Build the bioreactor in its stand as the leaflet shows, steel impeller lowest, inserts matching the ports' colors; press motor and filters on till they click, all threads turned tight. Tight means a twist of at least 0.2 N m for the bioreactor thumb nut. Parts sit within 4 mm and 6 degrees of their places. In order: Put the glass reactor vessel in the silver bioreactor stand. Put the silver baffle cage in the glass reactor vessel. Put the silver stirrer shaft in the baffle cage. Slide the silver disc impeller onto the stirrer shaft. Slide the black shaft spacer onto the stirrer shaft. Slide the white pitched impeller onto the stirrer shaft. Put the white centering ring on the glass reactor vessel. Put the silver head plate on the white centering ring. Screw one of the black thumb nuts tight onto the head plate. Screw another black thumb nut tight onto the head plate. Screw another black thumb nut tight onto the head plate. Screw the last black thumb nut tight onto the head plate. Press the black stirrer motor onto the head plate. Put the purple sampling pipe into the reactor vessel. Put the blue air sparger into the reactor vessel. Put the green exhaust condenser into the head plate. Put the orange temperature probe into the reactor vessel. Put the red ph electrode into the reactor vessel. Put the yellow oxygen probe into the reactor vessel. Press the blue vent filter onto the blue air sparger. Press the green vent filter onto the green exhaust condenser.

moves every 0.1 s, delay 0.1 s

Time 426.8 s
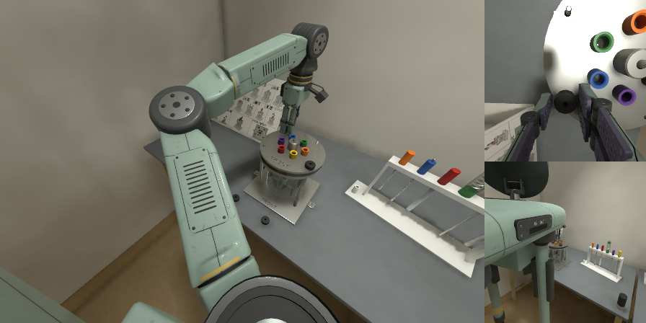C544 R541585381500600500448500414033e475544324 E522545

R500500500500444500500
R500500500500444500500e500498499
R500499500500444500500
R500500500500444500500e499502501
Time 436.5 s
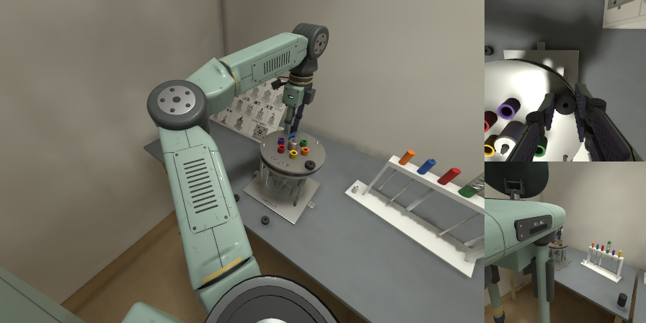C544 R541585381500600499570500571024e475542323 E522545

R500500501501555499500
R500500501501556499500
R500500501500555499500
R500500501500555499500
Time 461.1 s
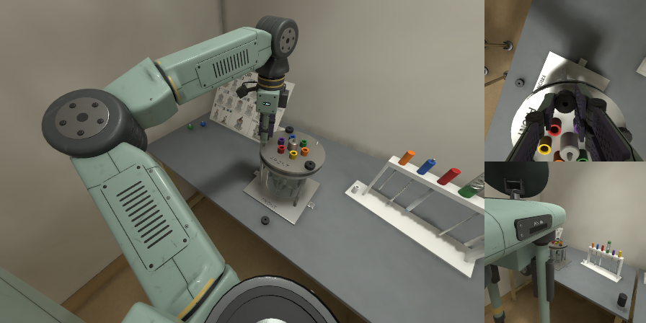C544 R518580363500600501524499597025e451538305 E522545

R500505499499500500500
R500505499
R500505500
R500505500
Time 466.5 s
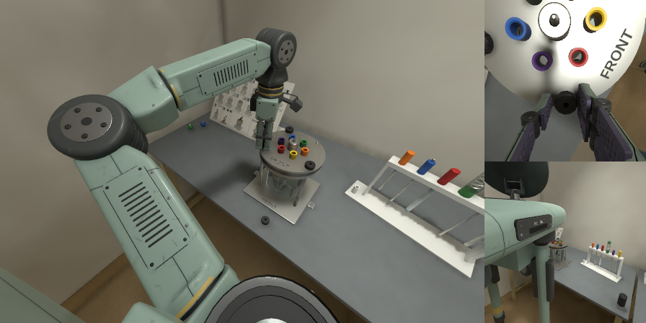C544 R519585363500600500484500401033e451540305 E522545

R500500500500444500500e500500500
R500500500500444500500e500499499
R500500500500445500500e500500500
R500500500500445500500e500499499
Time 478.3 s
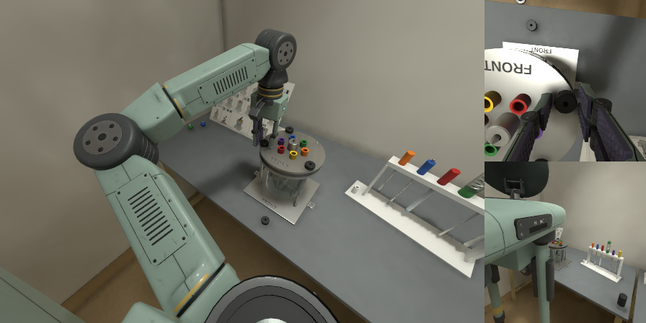C544 R519586362500600500417500555033e450550310 E522545

hold
hold
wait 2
R500500500500477500500
R500500500500453500500
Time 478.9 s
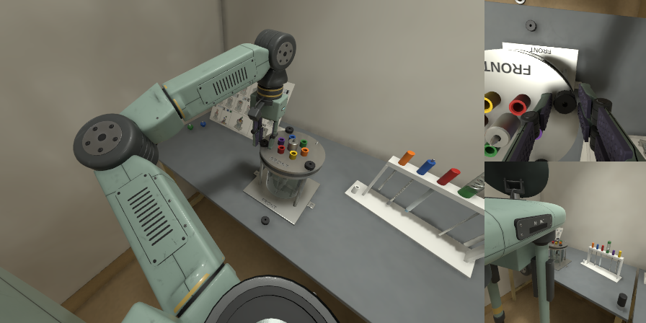C544 R518586362500600500414500551033e450550310 E522545

R500499500500445500500
R501499500500444500500e502479490
R501500500500445500500
R500500500500445500500e501492496
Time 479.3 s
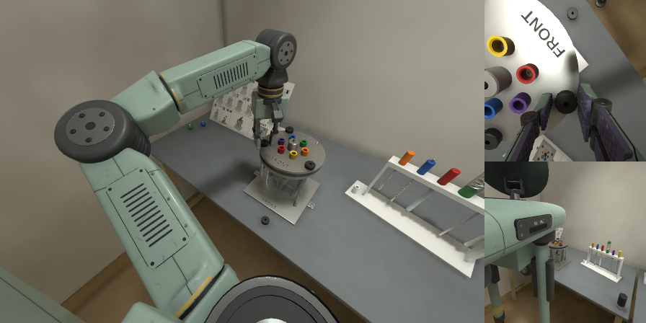C544 R519586362500600500404500473033e450543307 E522545

R499500500500444500500
R500500500500444500500e499502500
R500500500500445500500
R500500500500444500500e499503501
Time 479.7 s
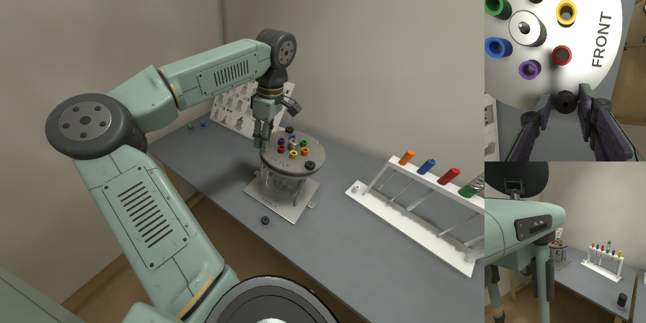C544 R519585362500600500456500410033e451540305 E522545

R500500500500445500500
R501500500500445500500e499502501
R500500500500445500500e499503501
R500500500500444500500e499504501
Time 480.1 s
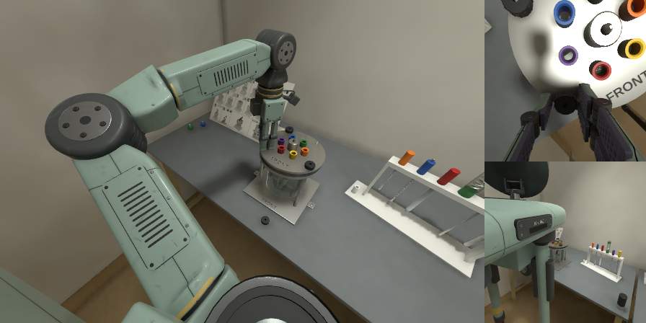C544 R519586362500600500538500407033e451540305 E522545

R499500500500445500500e500500500
R500500500500445500500e500501501
R500500500500444500500e500498499
R500500500500445500500e500500500
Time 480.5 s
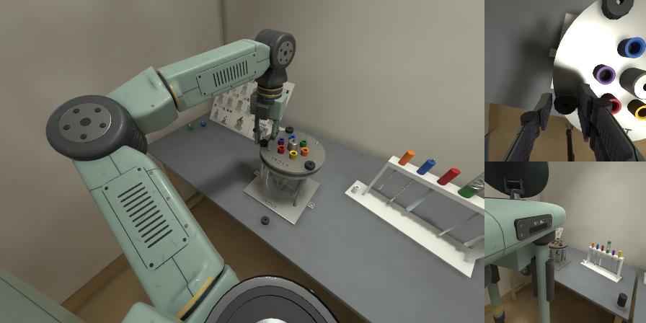C544 R518586362500600500594500465033e450540305 E522545

R500500500500443500500e501498500
R500500500500445500500e501501501
R500500500500445500500e501499500
R500500500500445500500e501500501
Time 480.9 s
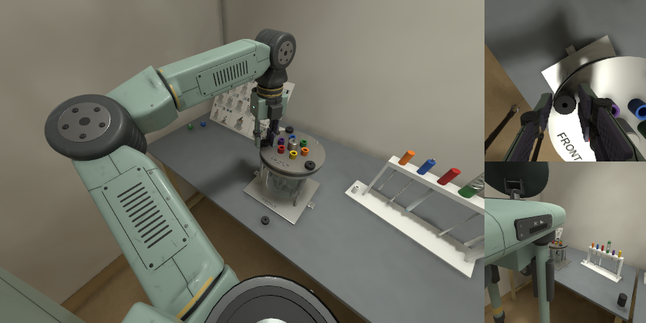C544 R518586362500600500588500547033e450540305 E522545

R500500500500445500500e501498500
R500500500500444500500e501500501
R500500500499444500500
R500500500500448500482e501499500
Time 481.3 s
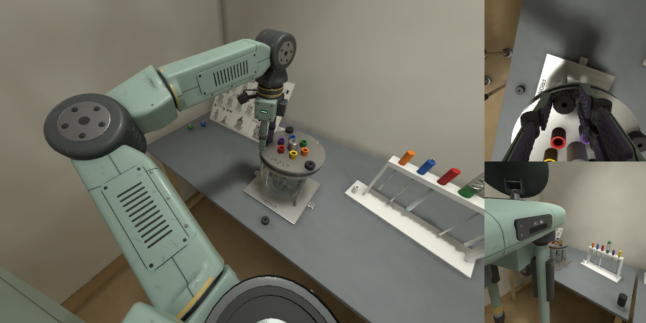C544 R519586363500600500525500597033e450540305 E522545

R500500500500465500500e499505502
R500501500500486500500
R500500500
R500500501500499500500
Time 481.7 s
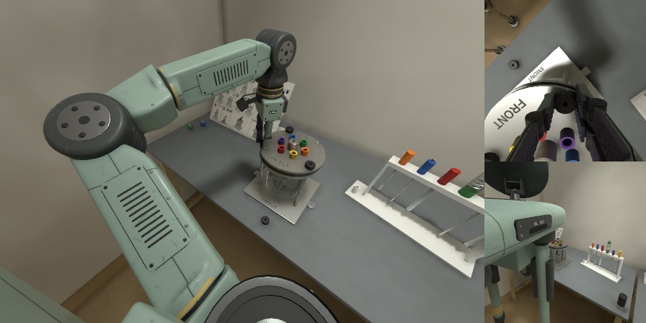C544 R519586362500600500483500599025e451540305 E522545

hold
hold
R500500501500524500500
R500500501500547500500
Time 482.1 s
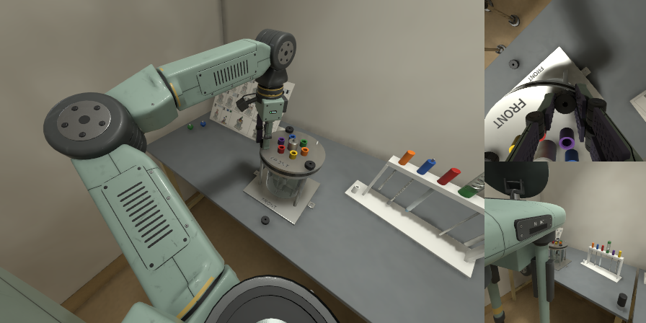C544 R519586362500600500487500599025e451539305 E522545

R500500501500555500500e497522510
R500500501500557500500
R500500501500556499500
R500500501500555499500e499504501
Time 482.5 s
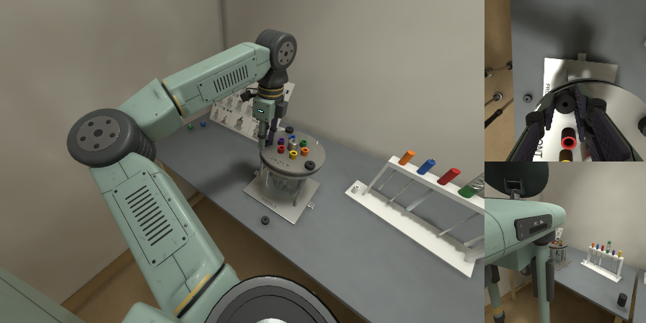C544 R519586362500600500563501578024e450547309 E522545

R500500501500557499500
R500500501501557500500e500498499
R500500501501557499500e500499499
R500500501500556499500e500499499
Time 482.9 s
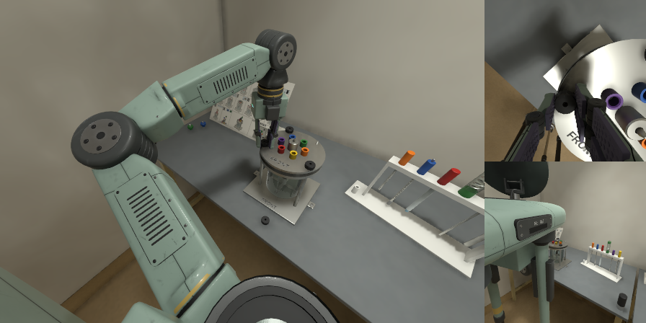C544 R518586362500600500600500505024e450549309 E522545

R501500501500556499500e500500500
R501500501500556499500e500497499
R501500501500557499500e500499500
R501500501500556499500e499504501
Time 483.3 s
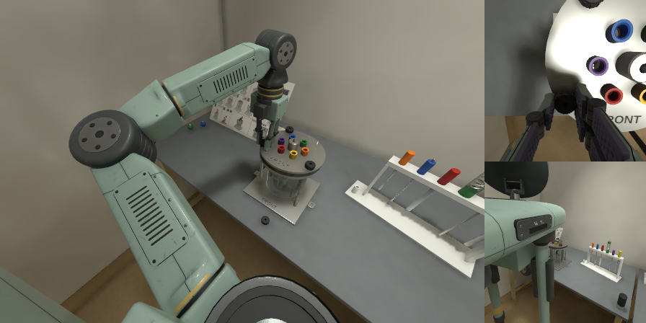C544 R518586362499600500571500429024e450548309 E522545

R501500501500556499500e500501500
R501500501500557499500
R501500501500557499500e500499500
R501500501500557499500e500499500
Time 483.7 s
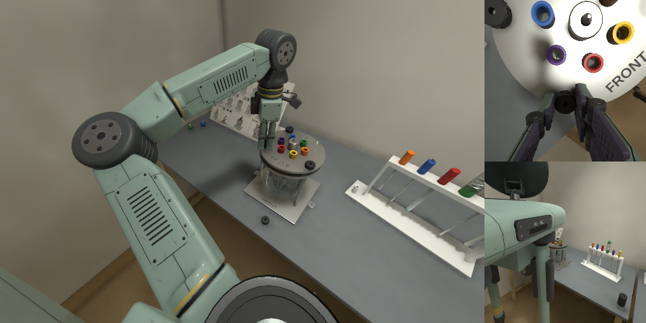C544 R518586362499600500506500400024e450549310 E522545

R501500501500556499500e500496498
R501500500500555499500e500500500
R501500500500555500500e500500500
R501500500500556500500e501500501
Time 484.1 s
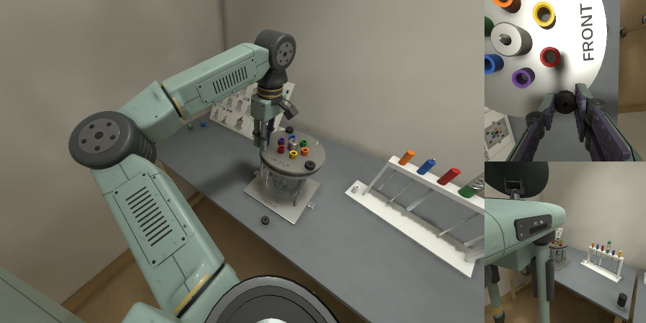C544 R518586362500600500429500429024e449549309 E522545

R501500500500555500500e501502502
R501500500500555500500e501499500
R500500500500555500500
R500500500500551500510
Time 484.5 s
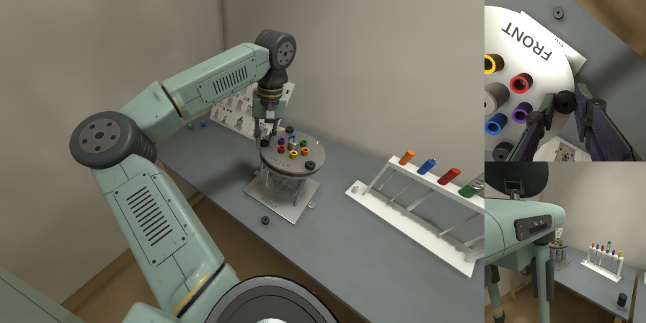C544 R519586362500600500401500516024e450549309 E522545

R500500500500534500509
R500499500500514500500
R499500501500504500500
R499500501
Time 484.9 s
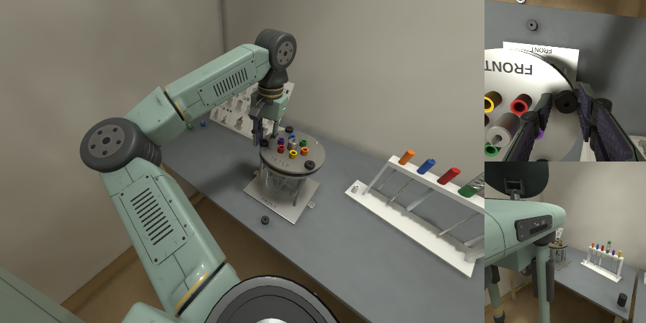C544 R519585362500600500416500555034e450553311 E522545

hold
hold
hold
hold
R500500500500476500500e500489496
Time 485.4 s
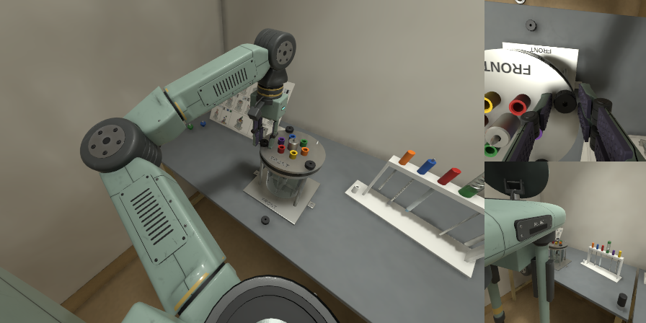C544 R519586362500600500417500555034e450553311 E522545

R500500500500453500500
R500500500500446500500
R500500500500444500500
R500500500500445500500
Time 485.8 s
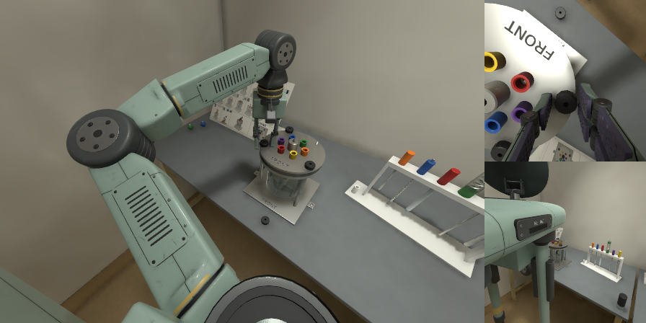C544 R519586363500600500400500493034e450548309 E522545

R500499500500445500500e502479490
R499500500500445500500e502487494
R499500500500445500500e500495497
R500500500500445500500e500500500
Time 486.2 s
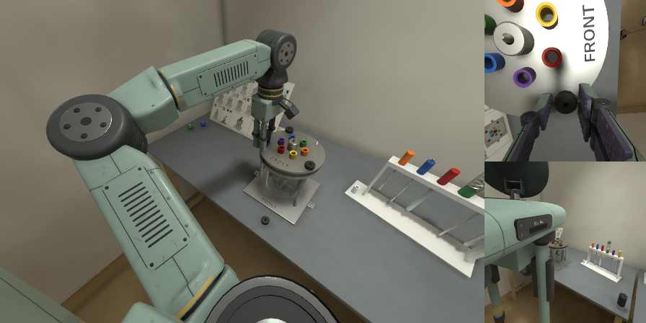C544 R518586362500600500439500421033e450540305 E522545

R500500500500445500500e500500500
R501500500500444500500e499505502
R500500500500444500500
R500500500500445500500e499501500
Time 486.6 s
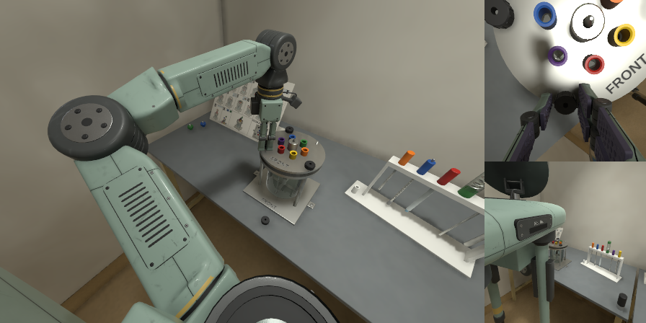C544 R519586362500600500517500401033e450541306 E522545

R500500500500444500500e499500499
R500500500500445500500e499503501
R500500500500444500500e500499499
R500500500500445500500e500501500
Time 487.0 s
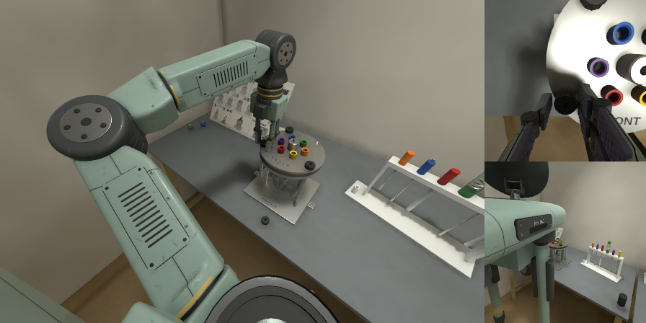C544 R518586362500600500584500446033e450541305 E522545

R500500500500444500500e501496498
R500500500500445500500e500501501
R500500500500445500500e500499500
R500500500500445500500e500501501
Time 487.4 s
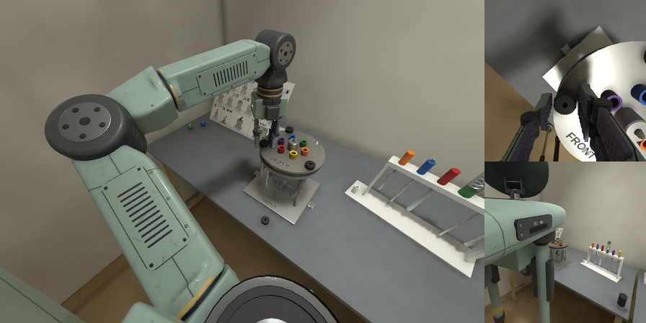C544 R518586362500600500596500527034e450540305 E522545

R500500500500444500500e500501500
R500500500500445500500e500503502
R500500500500444500500e501499500
R500500500500445500500e501500501
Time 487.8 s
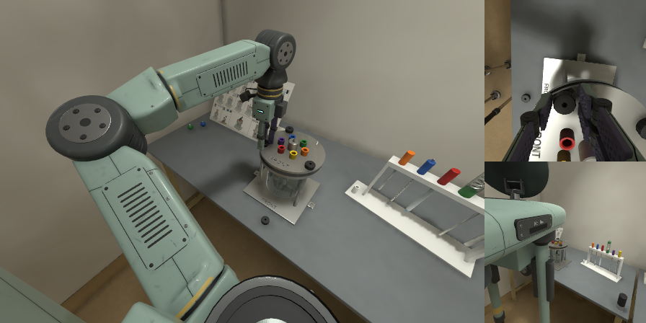C544 R518586363500600500553500585033e450541305 E522545

R500500500499449500482
R500500500499466500500
R500500500500486500500
R500500500501496500500
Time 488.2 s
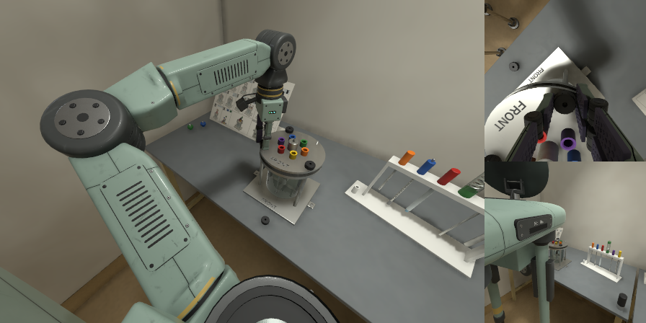C544 R518586362500600499484501599025e451538304 E522545

hold
hold
R500500501500524500500e498512506
R500500501500547500500
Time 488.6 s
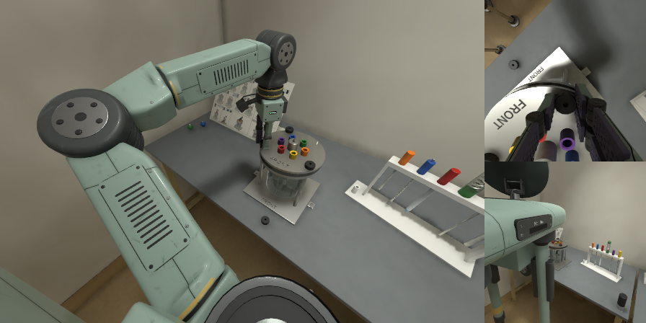C544 R518586362500600500486500599024e451538304 E522545

R500500501500556500500
R500500501500556500500
R500500501500556499500
R501500501500557499500e500512506
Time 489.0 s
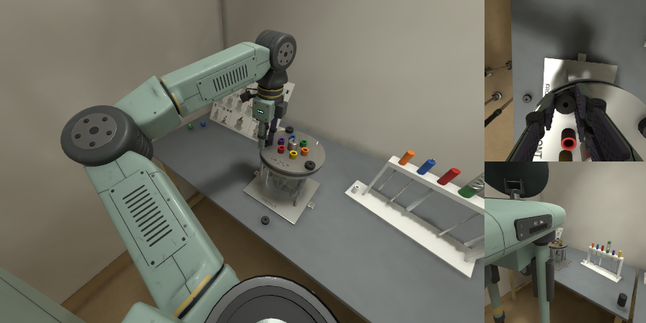C544 R518586362500600500563500577024e450546308 E522545

R501500501500556500500e501504503
R501500501500556500500e500504502
R501500501500556500500e500500500
R501500501500556500500e501499500
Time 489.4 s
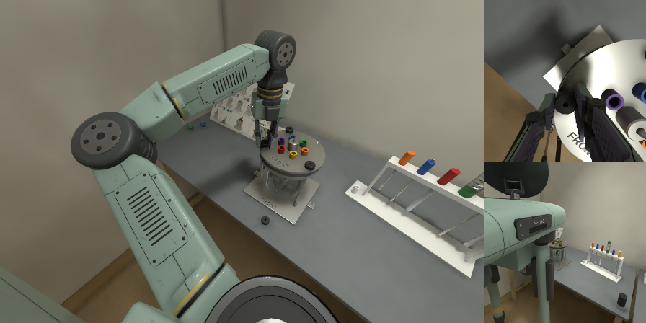C544 R518586362500600500600500505024e450549309 E522545

R501500501500556499500e500497498
R501500501500556499500
R501500501500557500500e500499500
R501500500500556499500e500500500
